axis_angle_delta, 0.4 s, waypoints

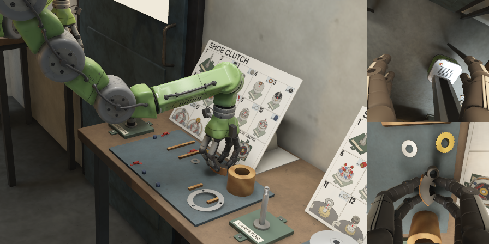R 575 -315 32, 0 0 -100, 100 -2 0, 24, tips 19 -19 145, 18 20 145, -18 19 145, -18 -19 146. L 442 438 168, 0 0 -100, 34 -94 0, 126, tips 18 74 147, 18 -74 147, -18 -74 147, -18 74 147. Base. Camera -272 -1279 762, 54 73 -43, 82 -57 5

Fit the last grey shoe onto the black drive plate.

right position: 0.0 0.1 0.7; gripper: 0.9; thumb: 0.0 1.4 -0.5; index: 0.0 -2.2 -0.9; middle: 0.0 -2.1 -0.9; ring: 0.0 2.1 -0.9
left position: 0.0 0.0 0.0
base: 0.0 0.0 0.0
